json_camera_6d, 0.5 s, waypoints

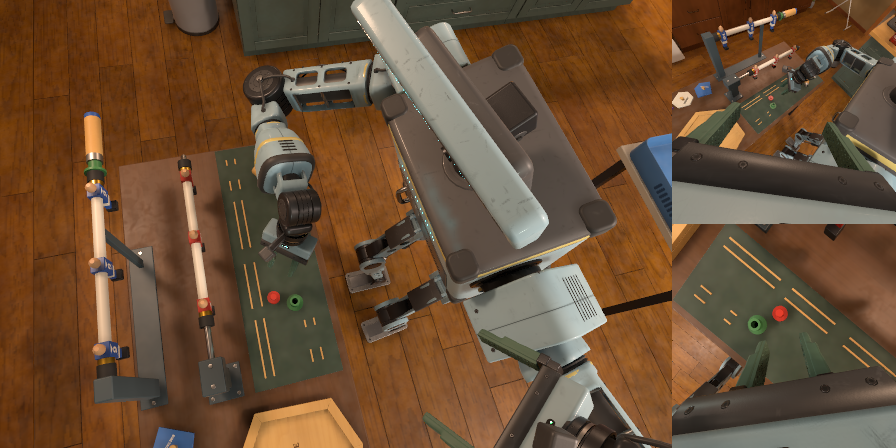R -127 99 983, -26 64 73, -91 -42 4, 41. L 152 187 501, -61 -25 75, 62 -74 26, 110. Base. Camera 1075, 9 -36 -93
{"right": {"position": [-0.127, 0.099, 0.983], "rotation": [-0.333, 0.647, -0.686, -0.906, -0.422, 0.043], "gripper": 0.041}, "left": {"position": [0.152, 0.187, 0.501], "rotation": [-0.485, -0.630, -0.606, 0.624, -0.736, 0.265], "gripper": 0.110}, "base": [0.000, 0.000, 0.000]}

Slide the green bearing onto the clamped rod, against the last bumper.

{"right": {"position": [-0.089, 0.162, 1.019], "rotation": [-0.449, 0.585, -0.676, -0.848, -0.516, 0.117], "gripper": 0.041}, "left": {"position": [0.152, 0.187, 0.501], "rotation": [-0.485, -0.630, -0.607, 0.624, -0.735, 0.265], "gripper": 0.110}, "base": [0.000, 0.000, 0.000]}
